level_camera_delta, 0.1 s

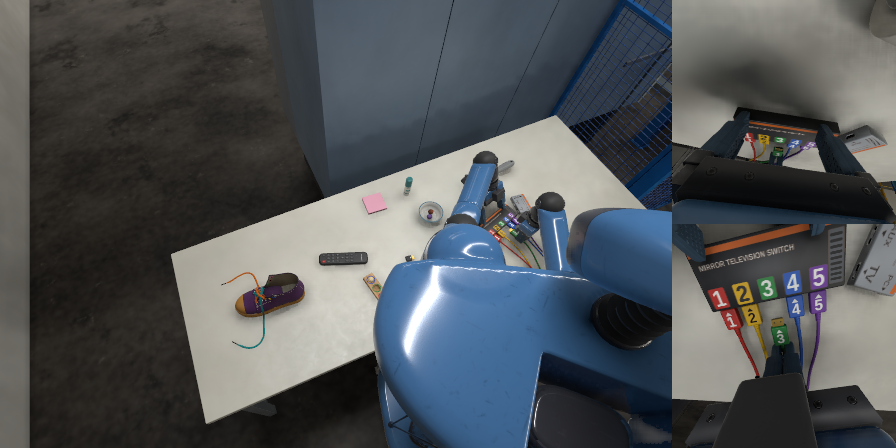R 611 1221 612, 0 100 0, 78 0 62, 6. L 526 1217 714, 30 88 -37, 78 -1 62, 93. Base. Camera 1250, -3 87 49, 100 4 0

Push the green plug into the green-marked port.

R501501502500500500494 L501517492500500500501 B500500500
